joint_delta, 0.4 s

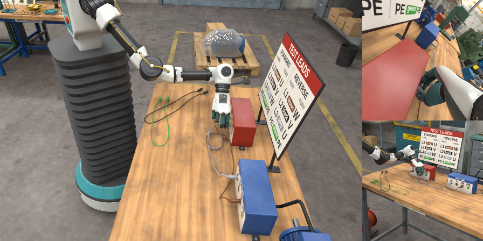R joints 21 42 58 2 -96 104, 341 -673 54, 0 0 -100, -57 -82 0, 10, tips 15 34 125, 24 59 126, 6 57 125, -10 40 66, -21 39 59. Torso joints 442. Base. Camera -310 -1366 780, 42 67 -61, 86 -51 2

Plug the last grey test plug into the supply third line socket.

R500500500500500500490t501514496i499494498m500496499r500500498l500501498 B500500500
